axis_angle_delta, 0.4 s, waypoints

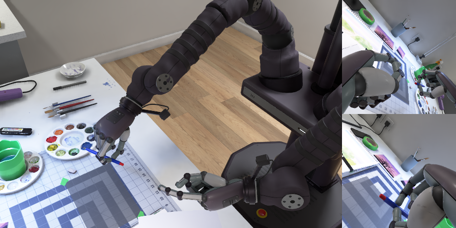R 828 -64 106, 32 3 -95, 89 33 32, 0, tips 16 30 122, 17 49 124, 7 38 65, -9 37 57, -23 35 52. L 695 100 148, 21 -97 -7, -95 -22 22, 0, tips 35 -89 106, 29 -118 140, 5 -31 67, -9 -29 61, -21 -30 56. Camera 1013 515 762, -43 -64 -64, -83 55 1

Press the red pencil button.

right position: -1.6 3.4 2.7; rotation: 0.51 -0.09 -0.85 8.8; thumb: 0.1 1.0 -0.4; index: 0.3 -1.2 -0.7; middle: 0.0 0.0 0.0; ring: 0.0 0.0 0.0; little: 0.0 0.0 0.0
left position: 2.1 -5.4 -0.1; rotation: -0.82 0.56 -0.12 6.3; thumb: 0.0 0.0 0.0; index: 0.0 0.0 0.0; middle: 0.0 0.0 0.0; ring: 0.0 0.0 0.1; little: 0.0 0.0 0.1
